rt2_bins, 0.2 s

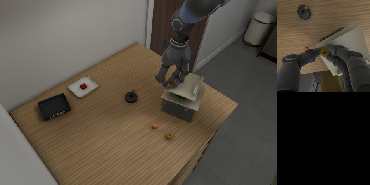R 645 -111 175, 1 0 -100, -34 -94 -1, 15, tips 0 -20 176, 15 17 178, -15 18 178. Base. Camera 386 428 754, 41 -53 -74, -77 -63 3

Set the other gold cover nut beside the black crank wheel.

0 127 128 128 126 129 203 254 128 128 128 128 128 128 128 128 128 128 128 128
